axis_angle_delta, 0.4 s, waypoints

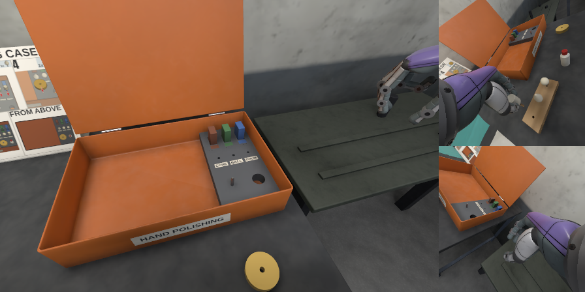R 415 -403 243, 0 0 -100, 88 48 0, 31, tips 15 24 125, 23 70 126, 6 69 125, -10 40 66. L 288 378 154, 0 0 -100, -76 65 0, 16, tips 15 -31 124, 23 -61 125, 6 -61 125, -10 -42 56. Base. Head -12 44. Camera 180 -17 452, 70 -15 -69, -21 -98 0

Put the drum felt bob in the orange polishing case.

right position: 0.0 0.0 0.0; gripper: 3.1; thumb: 0.0 0.0 0.0; index: 0.0 0.0 0.0; middle: 0.0 0.0 0.0; ring: 0.0 0.0 0.0
left position: 3.8 -4.9 3.4; rotation: -0.10 -0.06 0.99 4.7; gripper: 0.1; thumb: 0.1 -1.0 -0.3; index: -0.1 0.4 -0.1; middle: 0.0 0.6 -0.3; ring: 0.0 -0.1 -0.1
base: 0.0 0.0 0.0
head: 0.1 0.0
